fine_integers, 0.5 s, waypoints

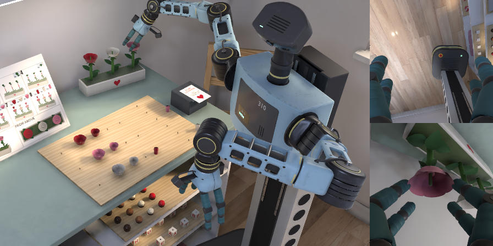R 165 -825 984, 39 -33 -86, 67 74 1, 54, tips 18 -35 131, 19 35 131, -19 31 131, -19 -32 131. L 447 233 1110, 0 0 -100, 0 -100 0, 112, tips 19 66 131, 19 -66 131, -19 -66 131, -19 66 131. Base. Camera 960 917 2012, -43 -67 -61, -87 49 8
16467,-82535,98439,9429,24526,-2410,5367,1823,-3518,13135,1857,3469,13133,-1857,3145,13100,-1857,-3204,13144,44711,23271,111018,-31410,-1,40,11170,1857,6611,13104,1857,-6607,13105,-1857,-6607,13105,-1857,6614,13101,0,0,0

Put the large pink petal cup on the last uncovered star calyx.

16476,-82563,98287,9431,24537,-2416,6074,1823,-3949,13140,1857,3869,13141,-1857,3598,13100,-1857,-3657,13144,44729,23253,111015,-31420,-2,27,11170,1857,6611,13104,1857,-6607,13105,-1857,-6607,13105,-1857,6614,13101,-15,-7,-1
